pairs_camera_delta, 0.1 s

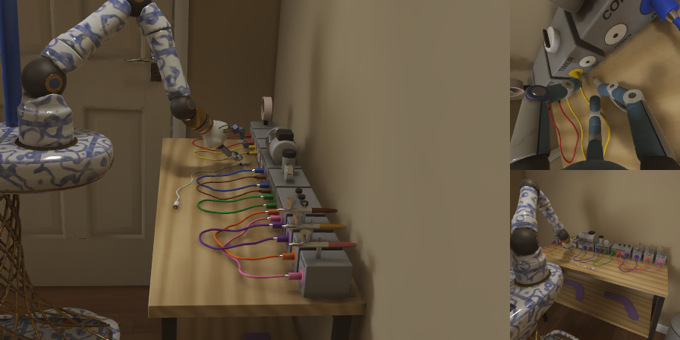R -52 -52 1881, 61 51 60, -61 79 -4, 23, tips 0 -32 146, 11 7 146, -12 7 146. Base. Camera 660, 6 -93 -35

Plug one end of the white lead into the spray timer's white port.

position x=+0 y=+18 z=+7 rotation rx=-0.2 ry=+2.3 rz=+1.0 grip=+1 index index_x=+0 index_y=+0 index_z=+0 middle middle_x=-1 middle_y=+0 middle_z=+0
